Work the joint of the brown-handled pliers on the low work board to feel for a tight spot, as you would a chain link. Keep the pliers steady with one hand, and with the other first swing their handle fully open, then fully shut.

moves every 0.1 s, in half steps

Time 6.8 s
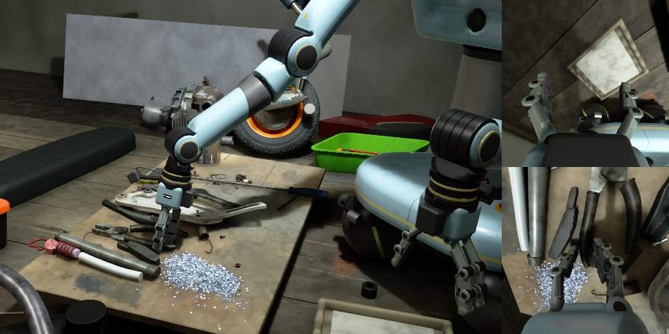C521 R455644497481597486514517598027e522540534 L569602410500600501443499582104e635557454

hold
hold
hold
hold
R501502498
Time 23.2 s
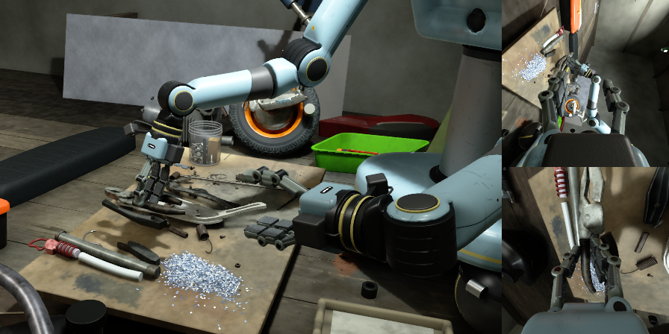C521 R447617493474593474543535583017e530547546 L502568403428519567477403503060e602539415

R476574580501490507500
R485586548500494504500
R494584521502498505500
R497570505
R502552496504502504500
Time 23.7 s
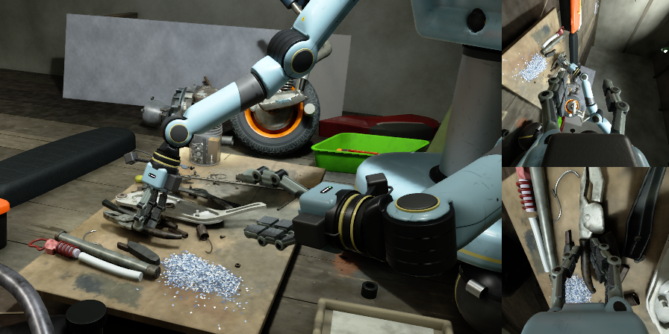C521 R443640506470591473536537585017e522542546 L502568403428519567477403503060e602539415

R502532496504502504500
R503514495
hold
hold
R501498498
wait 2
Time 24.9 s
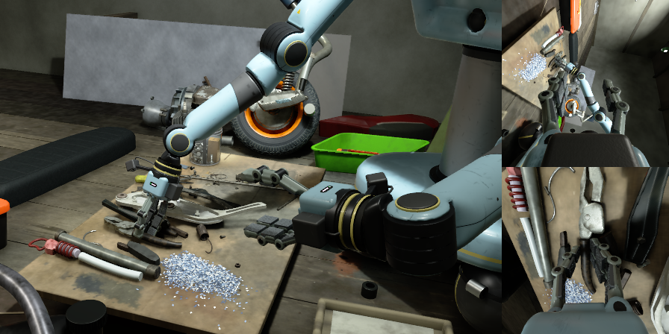C521 R443643505469592474536536586018e517538540 L502568403428519567477403503060e602539415

R501502498499498502505
R500502500500500500500
hold
R500498500 L502498501
R501490503
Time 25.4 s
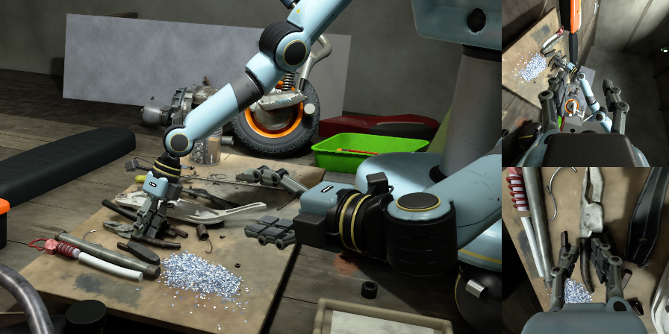C521 R443643505469591474535536586022e517537540 L502568403428519567477403503060e602539415

R505478507500500500506
R510458512 L500498500
R511440514499500502521
R514432512
R516434508498500499515
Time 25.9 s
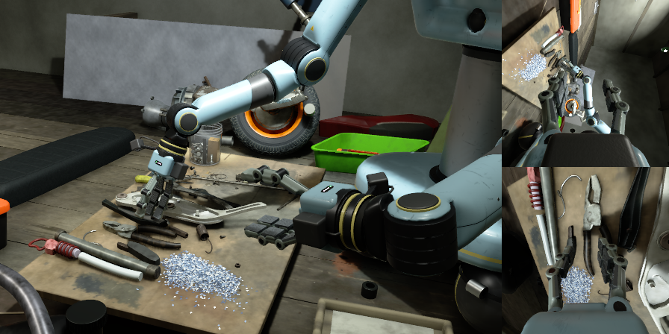C521 R446630508468591474536537586046e530548553 L502568403428519567477403503060e602539415

R513448504
R508466502
R504484502
hold
R500498500
hold
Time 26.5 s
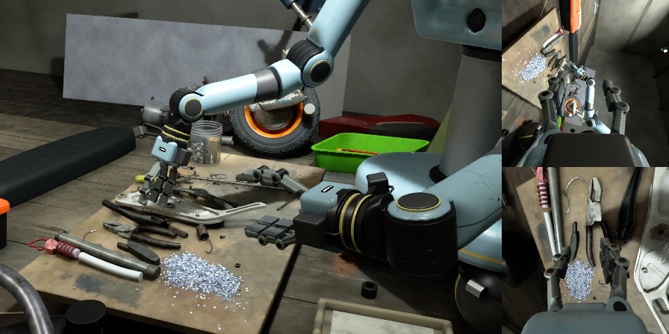C521 R447623508469591474536537586050e533549558 L502568403428519567477403503060e602539415

hold
hold
R498498499
R497498501
hold
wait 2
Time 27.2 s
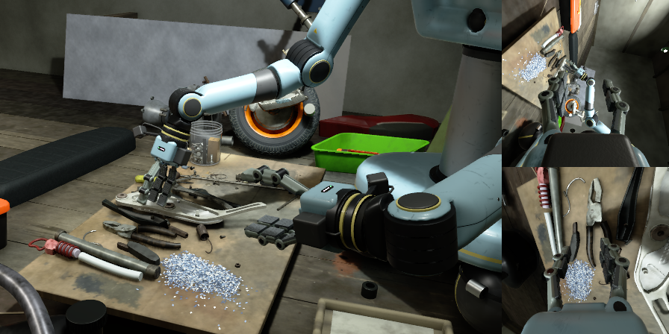C521 R447623508469591474536537586050e533549557 L502568403428519567477403503060e602539415

hold
hold
hold
hold
hold
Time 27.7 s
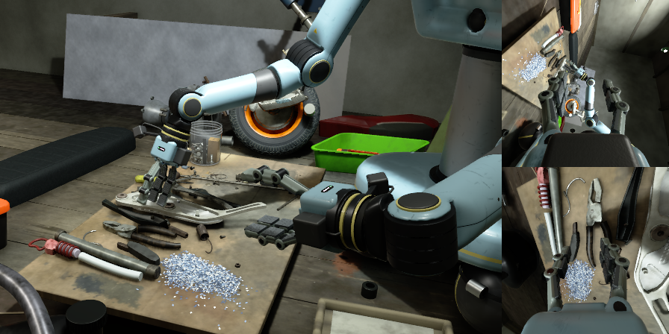C521 R447623508469591474536537586050e533549557 L502568403428519567477403503060e602539415

done
